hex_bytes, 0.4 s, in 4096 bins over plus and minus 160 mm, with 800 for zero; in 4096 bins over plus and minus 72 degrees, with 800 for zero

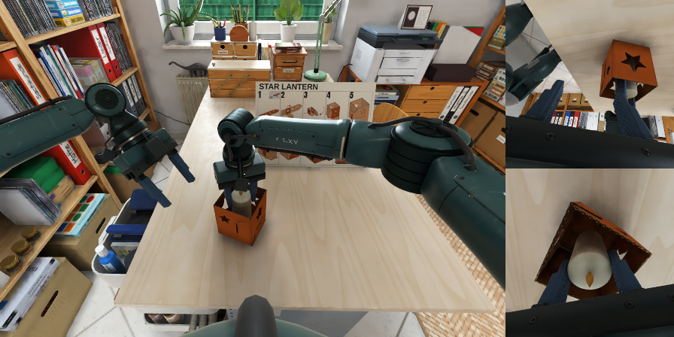R -30 438 384, 0 100 -1, -94 0 -33, 51. L -163 351 338, 52 82 -25, 43 0 90, 70. Base. Camera 550, 0 66 76, 100 0 0

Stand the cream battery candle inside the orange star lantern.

80380A923800800800A088008008008008008005CA800800800
